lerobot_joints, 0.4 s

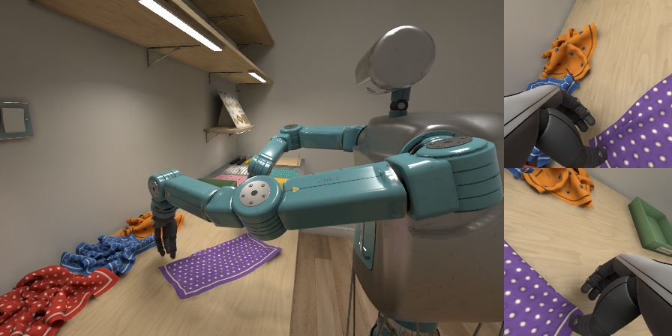R joints 101 33 -107 109 63 -84 120, 496 -147 828, -19 15 -97, 76 -60 -24, 35, tips 15 22 124, 21 72 125, 4 72 125. L joints 82 3 -58 37 58 -69 -11, 670 73 827, -19 15 -97, -76 60 24, 35, tips 15 -22 124, 21 -72 125, 4 -72 125. Torso joints 235. Base. Camera 313 657 1220, 19 -96 -22, -98 -20 1
{"right_j1.pos": 100.6, "right_j2.pos": 32.5, "right_j3.pos": -107.0, "right_j4.pos": 108.8, "right_j5.pos": 63.3, "right_j6.pos": -84.5, "right_j7.pos": 119.8, "right_grip.pos": 37, "right_thumb_x.pos": 14.8, "right_thumb_y.pos": 21.9, "right_thumb_z.pos": 124.2, "right_index_x.pos": 21.2, "right_index_y.pos": 72.4, "right_index_z.pos": 125.2, "right_middle_x.pos": 3.9, "right_middle_y.pos": 72.1, "right_middle_z.pos": 125.3, "left_j1.pos": 81.9, "left_j2.pos": 2.7, "left_j3.pos": -57.7, "left_j4.pos": 37.0, "left_j5.pos": 58.1, "left_j6.pos": -69.3, "left_j7.pos": -10.7, "left_grip.pos": 37, "left_thumb_x.pos": 14.7, "left_thumb_y.pos": -21.6, "left_thumb_z.pos": 124.2, "left_index_x.pos": 21.3, "left_index_y.pos": -71.7, "left_index_z.pos": 125.1, "left_middle_x.pos": 4.3, "left_middle_y.pos": -72.4, "left_middle_z.pos": 125.1, "t1.pos": 235.0, "forward.pos": 0.0, "left.pos": 0.0, "turn_left.pos": 0.0}

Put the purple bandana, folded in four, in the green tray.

{"right_j1.pos": 104.5, "right_j2.pos": 35.2, "right_j3.pos": -104.4, "right_j4.pos": 112.3, "right_j5.pos": 65.0, "right_j6.pos": -84.2, "right_j7.pos": 111.4, "right_grip.pos": 54, "right_thumb_x.pos": 14.8, "right_thumb_y.pos": 13.6, "right_thumb_z.pos": 124.2, "right_index_x.pos": 21.2, "right_index_y.pos": 80.7, "right_index_z.pos": 125.2, "right_middle_x.pos": 3.9, "right_middle_y.pos": 80.4, "right_middle_z.pos": 125.3, "left_j1.pos": 80.3, "left_j2.pos": 10.5, "left_j3.pos": -57.2, "left_j4.pos": 57.3, "left_j5.pos": 54.9, "left_j6.pos": -77.1, "left_j7.pos": 6.1, "left_grip.pos": 54, "left_thumb_x.pos": 14.7, "left_thumb_y.pos": -13.3, "left_thumb_z.pos": 124.1, "left_index_x.pos": 21.3, "left_index_y.pos": -80.1, "left_index_z.pos": 125.1, "left_middle_x.pos": 4.3, "left_middle_y.pos": -80.7, "left_middle_z.pos": 125.1, "t1.pos": 235.0, "forward.pos": 0.0, "left.pos": -0.2, "turn_left.pos": 0.0}
